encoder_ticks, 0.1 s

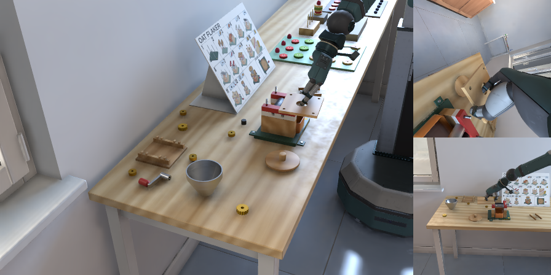R joints 22 73 46 17 -36, 801 -312 169, 5 -40 -91, 100 9 2, 23, tips 15 21 124, 15 72 126, 6 45 63. Torso joints 756. Base. Camera 2040 -31 849, -75 -37 -54, -42 91 -5
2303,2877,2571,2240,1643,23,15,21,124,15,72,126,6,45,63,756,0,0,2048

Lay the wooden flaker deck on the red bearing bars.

2303,2883,2562,2244,1643,7,16,35,121,16,58,123,6,45,63,756,-39,1,2006
